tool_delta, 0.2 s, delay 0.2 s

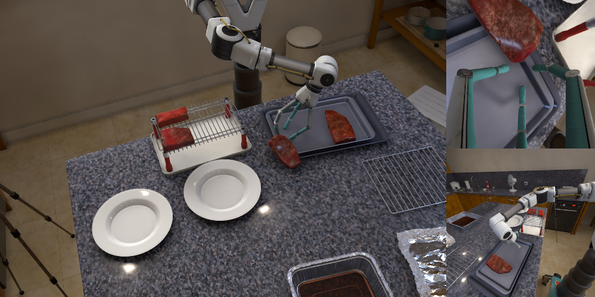R 151 1232 1230, -48 86 -18, -62 -19 76, 54, tips 0 -34 199, 30 18 199, -25 19 198. Base. Camera 1258, -5 73 68, 100 7 0

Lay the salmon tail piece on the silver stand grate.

R499504515492501524512t500496501i502501500m487500503 B500500500
